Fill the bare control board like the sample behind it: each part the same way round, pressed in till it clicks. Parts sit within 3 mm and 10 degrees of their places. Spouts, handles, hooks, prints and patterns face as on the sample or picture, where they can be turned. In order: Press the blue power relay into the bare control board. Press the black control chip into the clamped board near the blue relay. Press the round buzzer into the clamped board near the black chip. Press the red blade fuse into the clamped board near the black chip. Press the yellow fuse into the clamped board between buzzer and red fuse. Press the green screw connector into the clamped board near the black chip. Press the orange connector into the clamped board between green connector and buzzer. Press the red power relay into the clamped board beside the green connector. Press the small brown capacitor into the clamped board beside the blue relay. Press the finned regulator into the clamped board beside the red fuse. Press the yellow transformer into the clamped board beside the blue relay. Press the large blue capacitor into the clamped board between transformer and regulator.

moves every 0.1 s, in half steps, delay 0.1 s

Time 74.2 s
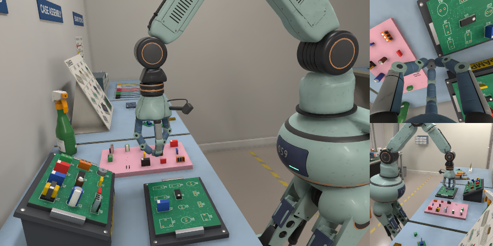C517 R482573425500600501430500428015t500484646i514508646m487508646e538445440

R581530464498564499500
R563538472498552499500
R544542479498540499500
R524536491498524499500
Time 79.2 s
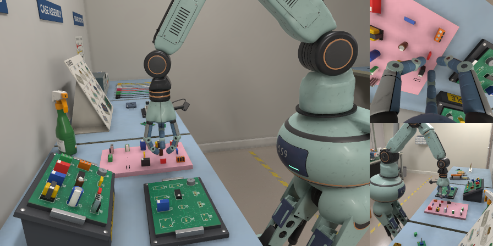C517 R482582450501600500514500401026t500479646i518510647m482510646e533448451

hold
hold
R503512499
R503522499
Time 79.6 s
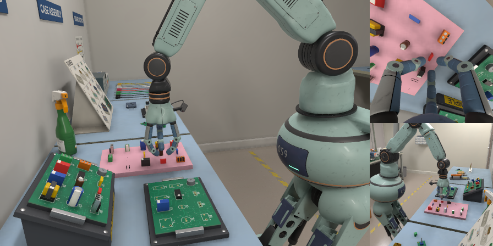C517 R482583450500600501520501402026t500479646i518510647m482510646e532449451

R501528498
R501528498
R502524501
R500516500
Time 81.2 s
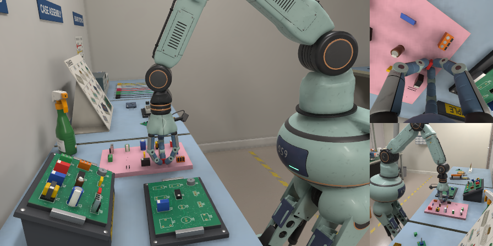C517 R482591450500600501520501402009t500486647i510506647m489506647e528454451

Rt500502499i498499499m501499499
Rt500511494i487492491m512492492
Rt500520488i477486481m522486483
Rt500525483i471482474m528483476
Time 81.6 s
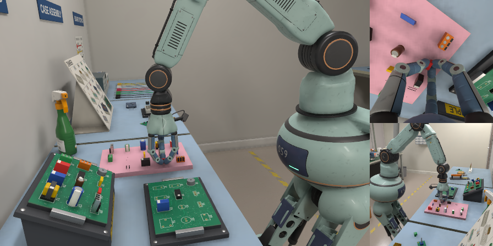C517 R482591450500600501520501402003t500488647i506505646m493505646e528454451

R500498500i473483476m525484478
R500490500t500524485i474483477m526484477
R501480498500502500500i473483476
R504466493498510499500
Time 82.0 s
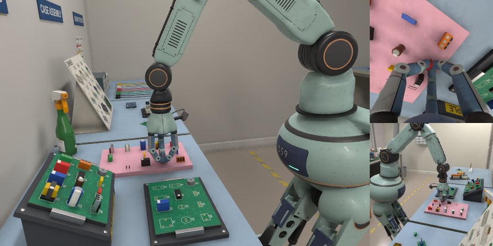C517 R482589450500600501519501402000t500490645i505504645m494505645e529453451

R507452483498520499500
R515444467500530500500
R523442449500542500500
R530448432501554498500
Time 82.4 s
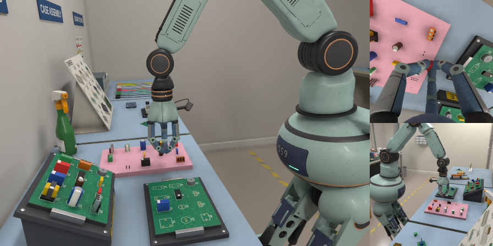C517 R484578444500600500501500400000t500490645i505504645m494505645e535447449

R534462421501560498500
R536474414498564499500
R537484413498564499500
R538494411499564497500
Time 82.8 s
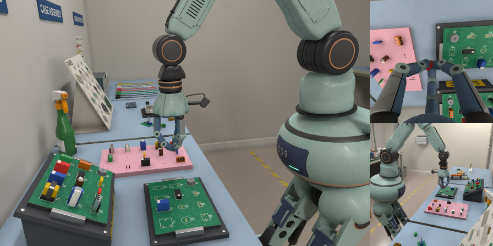C517 R492571427500600501457501410000t500490645i505504645m494505645e544440442

R538502411501566498500
R538512414500566500500
R537520415498564499500
R535532419498560499500
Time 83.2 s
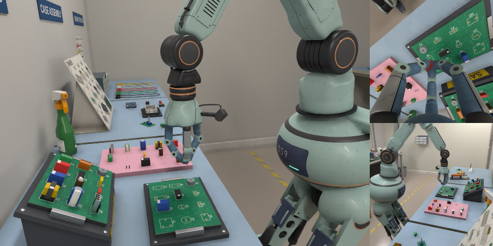C517 R500572408501600501420501440000t500490645i505504645m494505645e547440434

R531540426500554500500
R523544444500544500500
R517544463498532499500
R508536482498520499500
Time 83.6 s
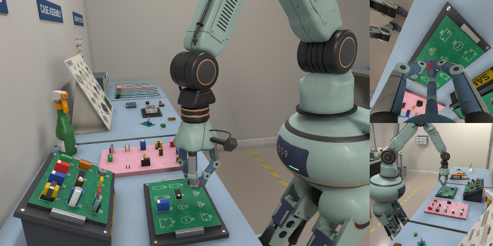C517 R506581394501600502404502473000t500490645i505504645m494505645e545445424

R502526492498512499500
R501514498
hold
hold
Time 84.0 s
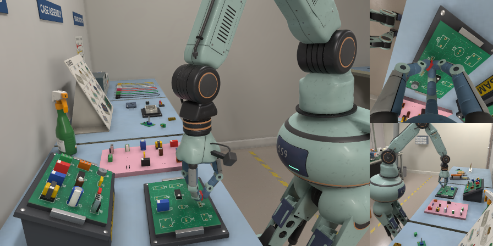C517 R507586392502600501402502480000t500490645i505504645m494505645e543449421

R497502501
R496504500501500503500
R497506498
R500508500
R500510500
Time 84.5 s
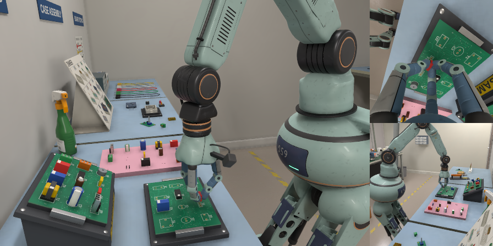C517 R506586392501600501402501480000t500490645i505504645m494505645e542450420

R500510500
R500512500
R500514500
R500518500
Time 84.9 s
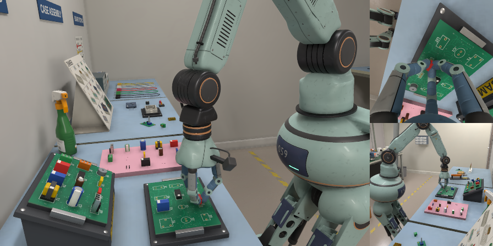C517 R506588392501600501402501480000t500490645i505504645m495504645e541451420

R500522500t500523486
R500526500m525484478
R499526502
R499524502
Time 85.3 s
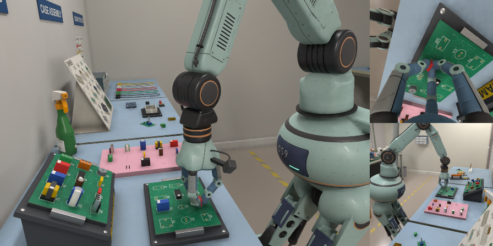C517 R506589392501600501402501480000t500490645i505504645m495505644e541452419

hold
hold
R499512502t500512494i485491490m514491491
R499502502t500500501i499500500m501500500
R499500502t500498500i502501500m498501500
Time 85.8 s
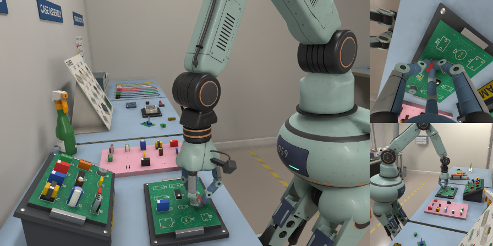C517 R506589392501600501402501480000t500490645i505505645m495505644e541452419

R499500502t500497499i503502499m497502499
R499498502t500493499i507504500m493503500
R499496502t500492500i508503501m492503501
R499486502t500495501m493502502
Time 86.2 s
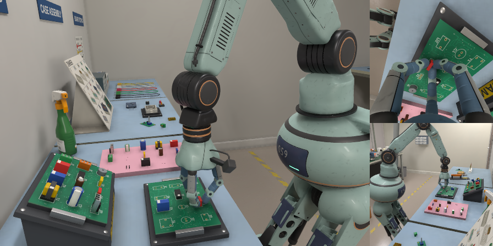C517 R506589392501600501402501480009t500485645i509507645m491507644e541452419

R500478504t500499501i504501501
R493466517i502501500m497501501
R482458531
R467458553i501500500
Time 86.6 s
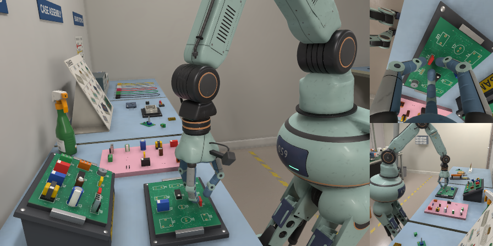C517 R505584394501600501402501480021t500481646i515509646m485509646e543448422

R455462573
R448472586
R446482593
R443488594
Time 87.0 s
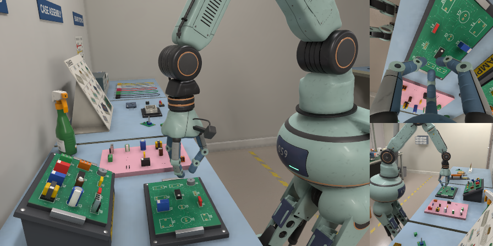C517 R497576408501600501402501480022t500481646i516509646m483510646e543444432

R444494592
R444500592
R445504595
R444508597501500503500
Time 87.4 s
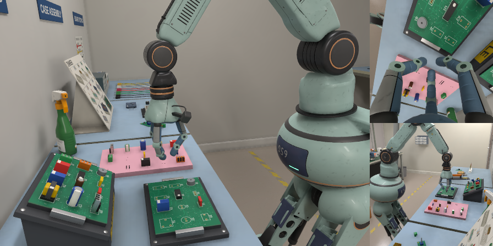C517 R485574429501600500402501480022t500481646i516509646m483510646e538445442

R443512594
R446516589
R448518586
R457520574
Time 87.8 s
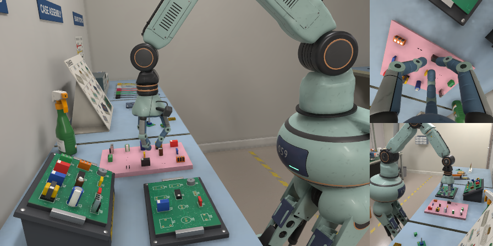C517 R472577449501600500402501480022t500481646i516509646m483510646e531450451

R467522557
R479520536
R486518520
R493512508
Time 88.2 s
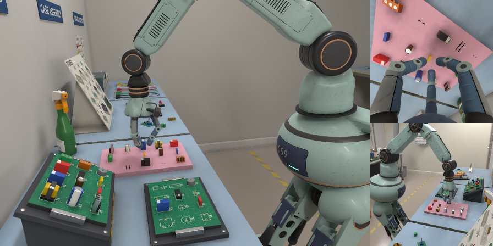C517 R465581463501600500402501480022t500481646i516509646m483510646e526456458

R499504502
hold
hold
R501510498
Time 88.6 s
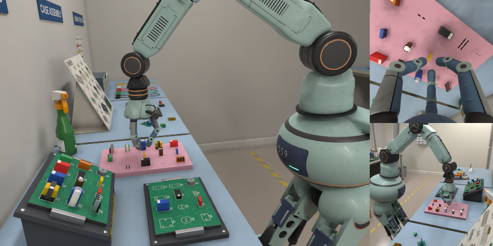C517 R464583464500600501402500480022t500481646i516509646m483510646e525458458

R501522498
R501528498
R500528500
R500524500
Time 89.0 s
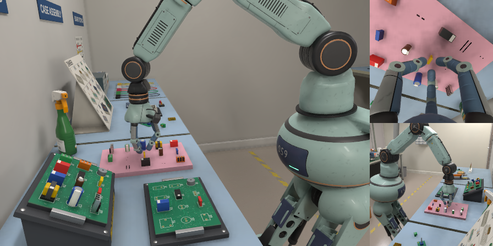C517 R464587463500600501402501480022t500481646i516509646m483510646e523460458

R502518501
hold
hold
hold
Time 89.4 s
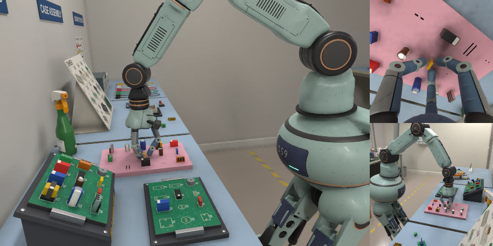C517 R465590463500600501402500480022t500481646i516509646m483510646e522462458

Rt500504500i496498500m504498500
hold
Rt500505500i496498500m504497500
Rt500505500i496498500m504497500
Rt500504500i496498500m504497500
